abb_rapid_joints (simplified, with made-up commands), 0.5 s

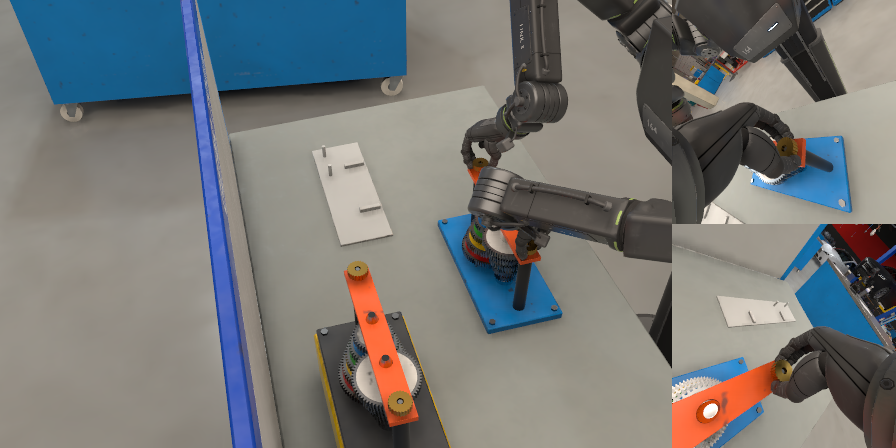R joints 137 11 -134 122 99 -75 148, 431 -110 171, -1 1 -100, 54 -84 -1, 22, tips 9 22 104, 20 56 106, 5 57 105, -8 35 47, -18 35 43. L joints 112 35 -117 95 145 -80 -101, 430 112 172, 0 0 -100, 83 56 0, 21, tips 15 -21 104, 21 -54 105, 5 -56 105, -8 -35 47, -18 -35 43. Torso joints 710. Base. Camera 848 862 1047, -10 -71 -70, -97 21 -8
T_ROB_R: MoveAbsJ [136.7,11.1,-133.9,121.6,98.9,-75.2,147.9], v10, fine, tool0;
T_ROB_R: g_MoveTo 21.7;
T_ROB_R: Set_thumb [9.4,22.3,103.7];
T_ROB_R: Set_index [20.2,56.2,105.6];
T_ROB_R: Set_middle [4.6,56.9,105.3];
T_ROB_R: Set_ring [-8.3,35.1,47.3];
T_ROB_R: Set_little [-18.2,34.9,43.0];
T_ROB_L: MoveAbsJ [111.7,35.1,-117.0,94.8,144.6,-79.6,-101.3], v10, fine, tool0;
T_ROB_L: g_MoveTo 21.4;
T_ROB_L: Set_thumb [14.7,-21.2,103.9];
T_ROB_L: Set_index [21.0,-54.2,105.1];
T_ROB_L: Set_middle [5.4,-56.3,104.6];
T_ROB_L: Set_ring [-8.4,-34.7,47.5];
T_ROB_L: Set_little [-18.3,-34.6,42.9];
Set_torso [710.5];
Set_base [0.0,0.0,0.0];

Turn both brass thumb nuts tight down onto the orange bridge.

T_ROB_R: MoveAbsJ [137.3,7.8,-135.1,117.9,105.2,-76.2,151.4], v30, fine, tool0;
T_ROB_R: g_MoveTo 7.1;
T_ROB_R: Set_thumb [17.4,42.3,97.7];
T_ROB_R: Set_index [18.6,45.3,102.5];
T_ROB_R: Set_middle [5.3,48.4,101.4];
T_ROB_R: Set_ring [-8.3,36.1,46.3];
T_ROB_R: Set_little [-18.0,35.0,43.1];
T_ROB_L: MoveAbsJ [117.7,28.9,-126.8,91.9,151.5,-81.0,-113.5], v80, fine, tool0;
T_ROB_L: g_MoveTo 6.4;
T_ROB_L: Set_thumb [11.9,-40.5,97.9];
T_ROB_L: Set_index [19.0,-44.4,102.2];
T_ROB_L: Set_middle [4.4,-47.2,101.0];
T_ROB_L: Set_ring [-8.5,-34.8,47.2];
T_ROB_L: Set_little [-18.1,-34.6,42.9];
Set_base [0.1,-0.2,0.0];
